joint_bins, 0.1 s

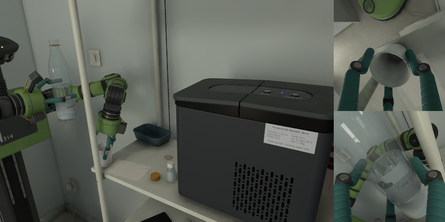R joints 125 47 -108 112 20 26 -85, 430 44 298, 6 100 -5, 100 -6 0, 81. L joints 106 33 -95 81 120 -97 50, 477 124 57, -25 -17 -95, -2 98 -17, 60. Torso joints 634. Camera 1162 -434 530, -53 77 -35, 83 56 -4

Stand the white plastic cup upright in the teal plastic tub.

128 128 128 128 128 128 128 192 128 128 128 128 128 128 128 149 128
